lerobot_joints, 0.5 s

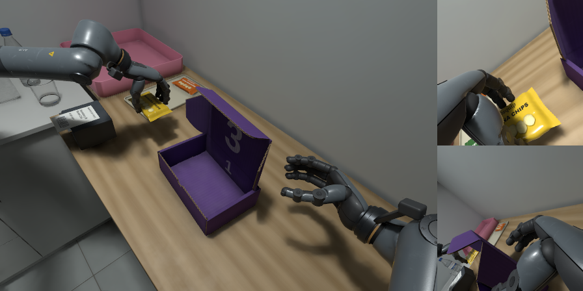R joints 36 61 -19 82 138 -71 21, 588 -204 182, -45 88 -16, 89 43 -13, 67, tips 17 5 124, 27 88 125, 6 89 125, -16 89 121. L joints 35 80 -31 127 59 -68 52, 564 242 126, 2 -4 -100, -100 9 -2, 64, tips 17 -3 123, 27 -84 125, 6 -83 125, -16 -82 121. Torso joints 571. Base. Camera 258 -290 551, 54 46 -70, 70 -71 8
{"right_j1.pos": 36.0, "right_j2.pos": 61.4, "right_j3.pos": -18.5, "right_j4.pos": 82.3, "right_j5.pos": 138.5, "right_j6.pos": -70.8, "right_j7.pos": 20.5, "right_grip.pos": 70, "right_thumb_x.pos": 16.6, "right_thumb_y.pos": 4.9, "right_thumb_z.pos": 123.7, "right_index_x.pos": 27.4, "right_index_y.pos": 88.4, "right_index_z.pos": 124.6, "right_middle_x.pos": 5.6, "right_middle_y.pos": 88.7, "right_middle_z.pos": 124.7, "right_ring_x.pos": -16.3, "right_ring_y.pos": 88.9, "right_ring_z.pos": 121.3, "left_j1.pos": 34.6, "left_j2.pos": 79.8, "left_j3.pos": -30.8, "left_j4.pos": 127.5, "left_j5.pos": 58.9, "left_j6.pos": -68.3, "left_j7.pos": 52.0, "left_grip.pos": 66, "left_thumb_x.pos": 16.8, "left_thumb_y.pos": -2.8, "left_thumb_z.pos": 123.3, "left_index_x.pos": 26.9, "left_index_y.pos": -83.7, "left_index_z.pos": 124.9, "left_middle_x.pos": 5.6, "left_middle_y.pos": -82.5, "left_middle_z.pos": 124.5, "left_ring_x.pos": -15.7, "left_ring_y.pos": -81.8, "left_ring_z.pos": 121.3, "t1.pos": 570.8, "forward.pos": 0.0, "left.pos": 0.0, "turn_left.pos": 0.0}

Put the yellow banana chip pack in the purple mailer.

{"right_j1.pos": 36.0, "right_j2.pos": 61.4, "right_j3.pos": -18.5, "right_j4.pos": 82.3, "right_j5.pos": 138.5, "right_j6.pos": -70.8, "right_j7.pos": 20.5, "right_grip.pos": 70, "right_thumb_x.pos": 16.7, "right_thumb_y.pos": 4.6, "right_thumb_z.pos": 123.7, "right_index_x.pos": 27.1, "right_index_y.pos": 88.2, "right_index_z.pos": 124.6, "right_middle_x.pos": 5.6, "right_middle_y.pos": 88.8, "right_middle_z.pos": 124.7, "right_ring_x.pos": -16.1, "right_ring_y.pos": 89.1, "right_ring_z.pos": 121.3, "left_j1.pos": 43.7, "left_j2.pos": 68.9, "left_j3.pos": -39.8, "left_j4.pos": 137.7, "left_j5.pos": 50.8, "left_j6.pos": -83.0, "left_j7.pos": 64.6, "left_grip.pos": 51, "left_thumb_x.pos": 17.5, "left_thumb_y.pos": -15.9, "left_thumb_z.pos": 123.3, "left_index_x.pos": 26.8, "left_index_y.pos": -78.9, "left_index_z.pos": 124.7, "left_middle_x.pos": 5.6, "left_middle_y.pos": -78.2, "left_middle_z.pos": 123.8, "left_ring_x.pos": -15.6, "left_ring_y.pos": -79.9, "left_ring_z.pos": 121.2, "t1.pos": 570.9, "forward.pos": 0.0, "left.pos": 0.0, "turn_left.pos": 0.0}
